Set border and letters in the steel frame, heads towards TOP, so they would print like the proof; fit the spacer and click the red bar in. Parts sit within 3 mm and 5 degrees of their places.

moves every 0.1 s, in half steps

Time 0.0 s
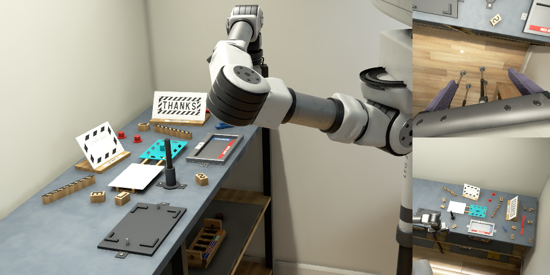C522 R517615574500600500498500600110e504574486

hold
R500496500
R500482500e500484500
R500466500e500466500
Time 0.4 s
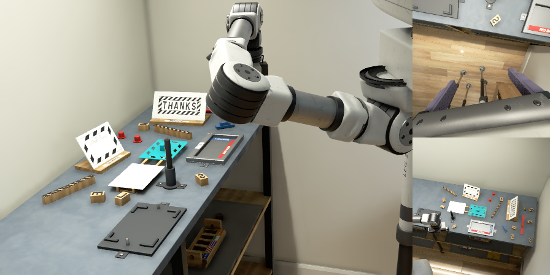C522 R517613574500600500498500600110e504573486

R500452500e500454500
R500448500e502452500
R500452500e502456500
R500460500e500460500
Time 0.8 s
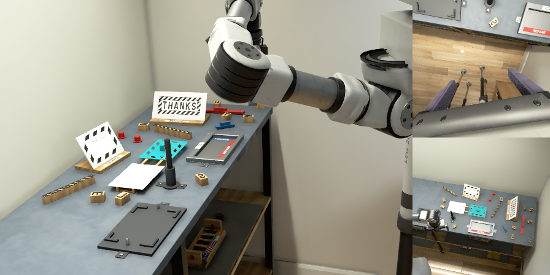C522 R517603574500600500498500600110e504563486

R500462500e498460500
R500458500e500456500
R500458500e500458500
R500466500e498462500
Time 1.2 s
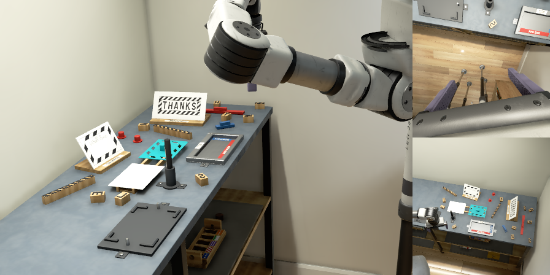C522 R517594574500600500498500600110e504555486

R500480500e498474498
hold
hold
hold
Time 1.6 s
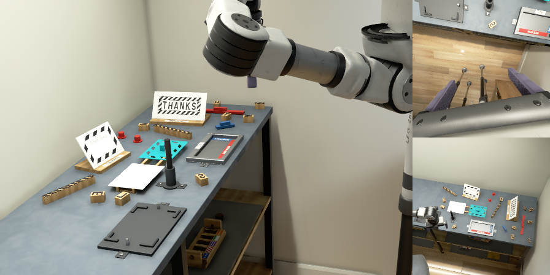C522 R517593574500600500498500600110e504551486

hold
hold
B501499496
B505498488
B510495477
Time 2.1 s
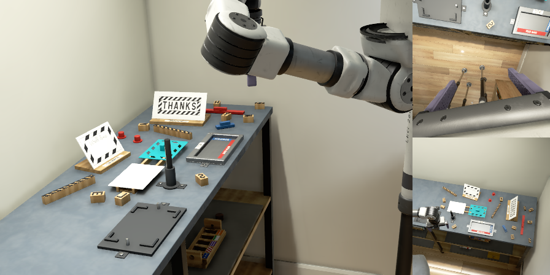C522 R518592577500600500500500600110e503551488

B515493465
B519490454
B523488445
B526486437
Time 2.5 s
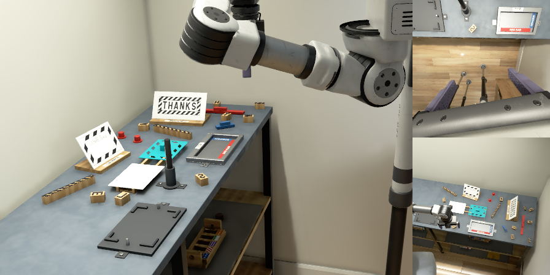C522 R519593598500600500514500599110e493551509

B529485431
B531484426
B532483422
B532482420
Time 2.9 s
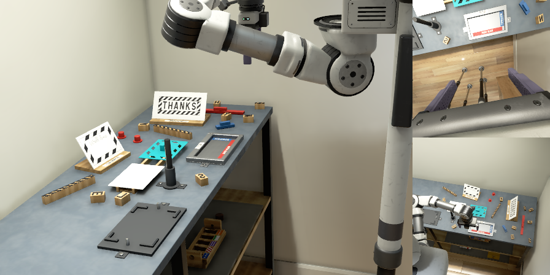C522 R526593631500600500535500594110e482551548

B532482421
B532483423
B530484426
B528485431
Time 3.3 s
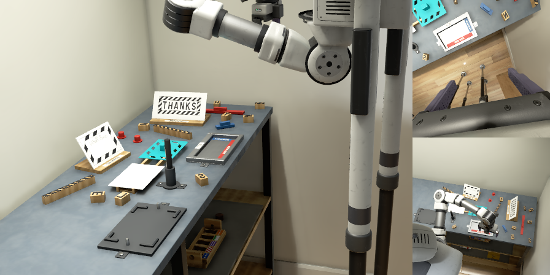C522 R539593658500600500553500585110e480551591

B525486438
B522488446
B519491456
B515493466
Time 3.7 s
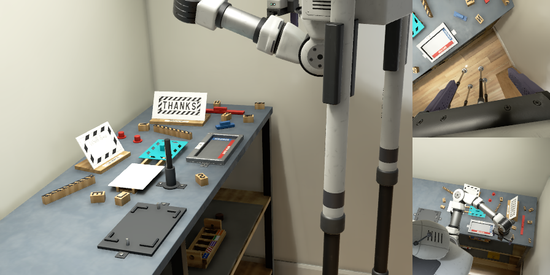C522 R554593679500600500567500575110e484551621

B510495477
B504498488
hold
hold
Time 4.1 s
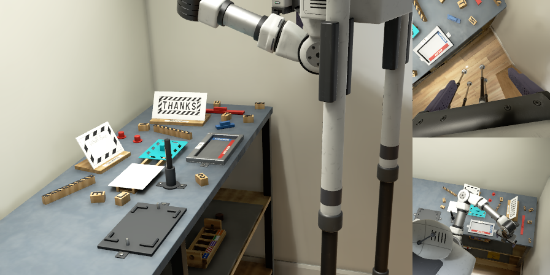C522 R558593683500600500569500572110e486551629

hold
hold
hold
hold
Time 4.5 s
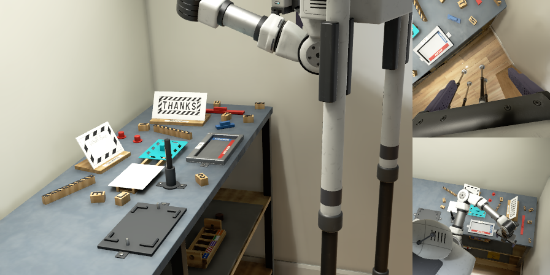C522 R558593683500600500569500572110e486551629

R488502501
R472510502500500500497
R435532505500498500500
R403556507500498500480
